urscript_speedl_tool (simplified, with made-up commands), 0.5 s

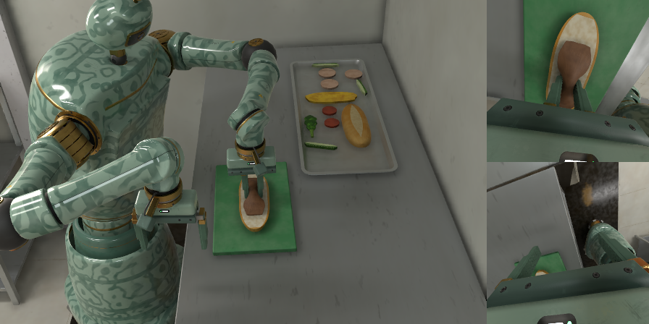R -186 816 806, 0 100 0, -100 0 6, 110. L -28 904 1051, 0 100 0, -100 0 -2, 22. Base. Camera 1774, -4 61 79, 100 6 0

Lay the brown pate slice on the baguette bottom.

right: speedl(in_tool([0.000, 0.000, 0.000, 0.00, 0.00, 0.00]), a=5)
right: rq_move(0)
left: speedl(in_tool([-0.001, -0.001, 0.011, 0.00, 0.00, 0.00]), a=5)
left: rq_move(206)
set_base([0.000, 0.000, 0.000])
